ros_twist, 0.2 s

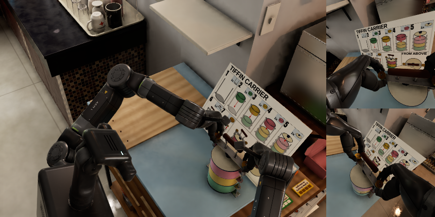R 616 -68 198, -18 23 -96, 77 63 0, 23, tips 15 27 124, 23 65 125, 7 66 126, -10 40 66, -22 39 60. L 592 76 197, 19 -22 -96, -78 -63 -1, 22, tips 15 -28 125, 24 -65 126, 6 -65 126, -10 -40 66, -21 -40 59. Base. Camera 111 -484 1088, 30 62 -73, 90 -43 1

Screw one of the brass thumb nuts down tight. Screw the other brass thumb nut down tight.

right_twist: {linear: {x: 0.000, y: 0.000, z: 0.000}, angular: {x: 0.00, y: 0.00, z: 0.00}}
right_gripper: {position: 0.019}
right_thumb: {thumb_x: 0.000, thumb_y: 0.000, thumb_z: 0.000}
right_index: {index_x: 0.000, index_y: -0.014, index_z: 0.000}
right_middle: {middle_x: -0.005, middle_y: 0.017, middle_z: 0.001}
right_ring: {ring_x: 0.000, ring_y: 0.000, ring_z: 0.000}
right_little: {little_x: 0.000, little_y: 0.000, little_z: 0.000}
left_twist: {linear: {x: 0.000, y: 0.000, z: 0.000}, angular: {x: 0.00, y: 0.00, z: 0.00}}
left_gripper: {position: 0.006}
left_thumb: {thumb_x: 0.000, thumb_y: -0.006, thumb_z: -0.007}
left_index: {index_x: -0.001, index_y: 0.009, index_z: -0.006}
left_middle: {middle_x: 0.000, middle_y: -0.005, middle_z: -0.005}
left_ring: {ring_x: 0.000, ring_y: 0.000, ring_z: 0.000}
left_little: {little_x: 0.000, little_y: 0.000, little_z: 0.000}
cmd_vel: {linear: {x: 0.000, y: 0.000}, angular: {z: 0.00}}
